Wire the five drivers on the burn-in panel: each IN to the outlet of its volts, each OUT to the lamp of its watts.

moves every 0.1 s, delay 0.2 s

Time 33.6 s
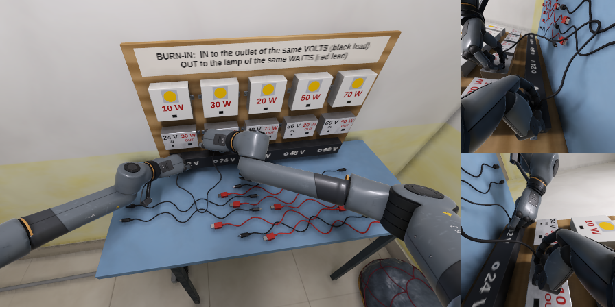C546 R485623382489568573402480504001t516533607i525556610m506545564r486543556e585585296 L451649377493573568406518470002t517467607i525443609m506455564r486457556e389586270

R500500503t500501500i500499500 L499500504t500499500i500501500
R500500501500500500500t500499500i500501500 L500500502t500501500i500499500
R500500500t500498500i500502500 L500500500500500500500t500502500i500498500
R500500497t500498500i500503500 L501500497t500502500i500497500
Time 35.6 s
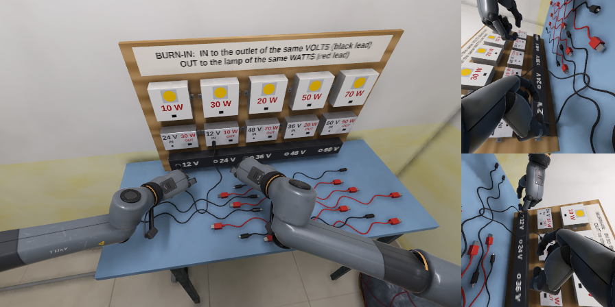C546 R521621344520571568415478548012t517526607i526566609m506544574r487540567e610596257 L460638347481575564414519453012t517474608i526434609m506456575r487460567e379571260

R551513502498514500500 L517492487500494500500
R550513506499514500500 L518492489500494499500
R549513508499515500500 L518492491499494499500
R545511511498515500500e505495490 L518492492499494500500
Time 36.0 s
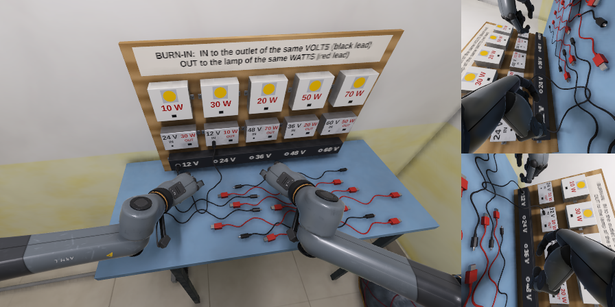C546 R544626345532573560428478566012t517526607i526566609m506544574r487540567e617592245 L467634341476575562419520445012t517474608i526434609m506456575r487460567e381575262

R541510513498515500500e502497497 L517493493500494500500
R531507512499515500500e498503501 L514495496500494500500
R522506510499514501500 L510496498500494500500
R511503506 L505498498
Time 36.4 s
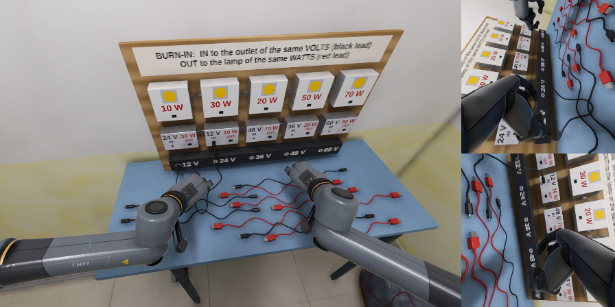C546 R561631349544575550444480580012t517526607i526566609m506544574r487540567e617592242 L473632338471575559424519438012t517474608i526434609m506456575r487460567e385582266

R503501502500503500500
hold
hold
hold
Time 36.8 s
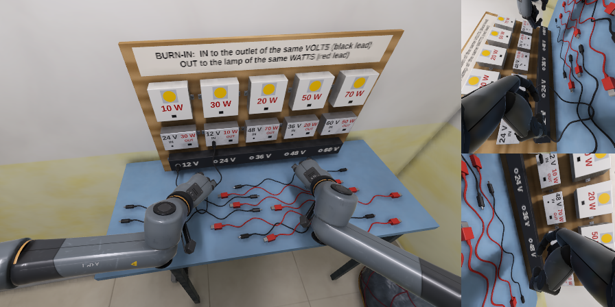C546 R565632350547575546451479585012t517526607i526566609m506544574r487540567e616593243 L475631338469575558426519436012t517474608i526434609m506456575r487460567e387584267

R500500500
B500500498
L500499500 B499500491
B498500479
R501500499 L501499500 B496500467
R502500499 B495500457
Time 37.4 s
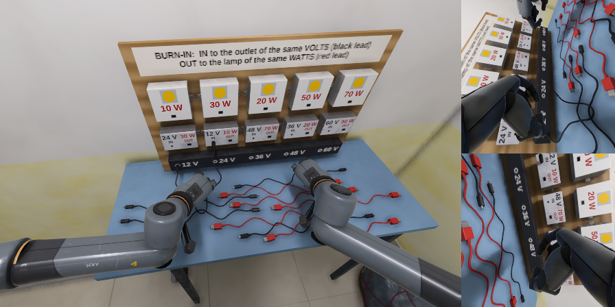C546 R565632350547575546451480585012t517526607i526566609m506544574r487540567e617593241 L475631338470575558426519436012t517474608i526434609m506456575r487460567e388583268

R502499499500500500500 B494500449
R501499499 B494500441
L501500500 B493500435
B492501429
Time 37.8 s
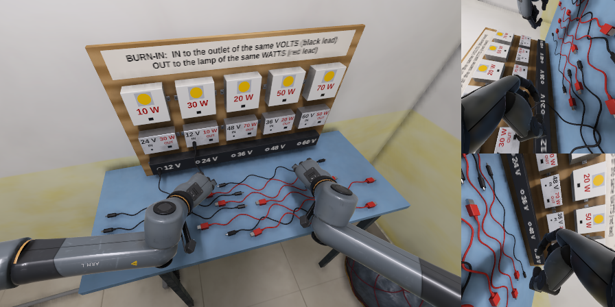C546 R565632350547575546451480585012t517526607i526566609m506544574r487540567e617593240 L475631338469575558426519436012t517474608i526434609m506456575r487460567e388584269

R501500499 B491501424
B491501420
B491501419
B491501418
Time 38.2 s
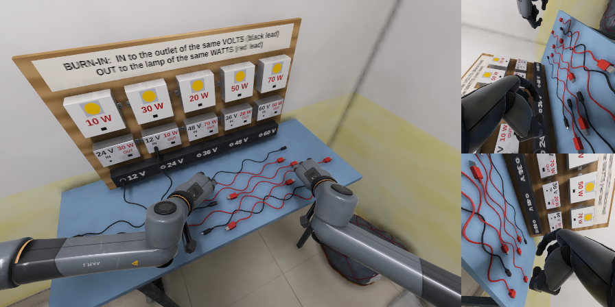C546 R565632350547575546451480585012t517526607i526566609m506544574r487540567e617593238 L475631338469575558426519436012t517474608i526434609m506456575r487460567e389584270

L500500500 B491501420
B491501423
B491501428
B492501432
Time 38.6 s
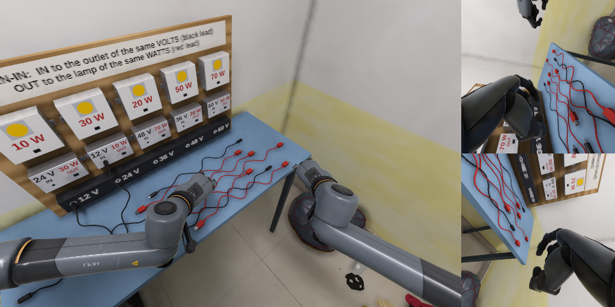C546 R565632350547575546451480585012t517526607i526566609m506544574r487540567e617593239 L475631338469575558426519436012t517474608i526434609m506456575r487460567e389584270

B493500439
L499500500 B494500447
R499500501 B495500456
R498500501 B496500465
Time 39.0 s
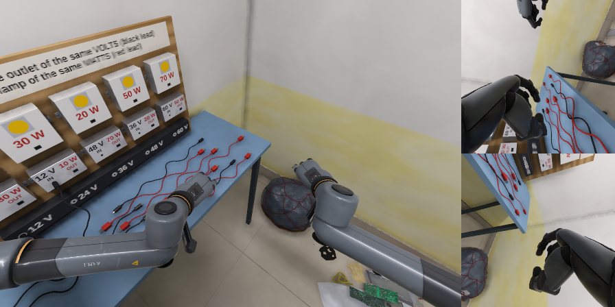C546 R565632350547575546451480584012t517526607i526566609m506544574r487540567e617593240 L475631338469575558426519436012t517474608i526434609m506456575r487460567e388584269

L499500500 B497500475
B499500486
R498500501 L498500500 B502500495
R498500501 B510500500
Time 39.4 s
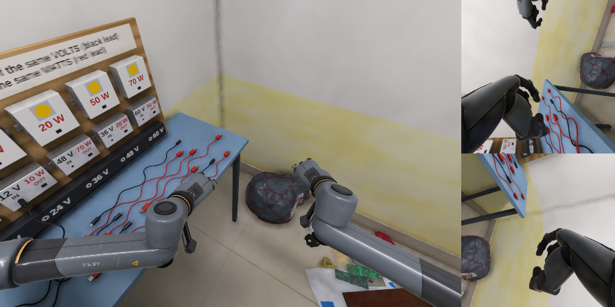C546 R565632350547575546451480585012t517526607i526566609m506544574r487540567e616593243 L475631338469575558426519436012t517474608i526434609m506456575r487460567e387584268

B522500501
B536500500
B547500499
B555500499
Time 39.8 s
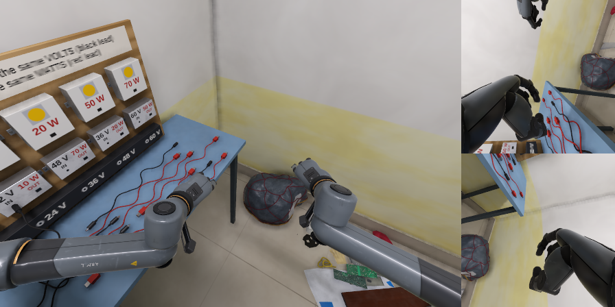C546 R565631351547575546451479584012t517526607i526566609m506544574r487540567e617594247 L475631339469575559426520436012t517474608i526434609m506456575r487460567e387584271

B560500499
B563500499
R500499499 B563500498
B558500499
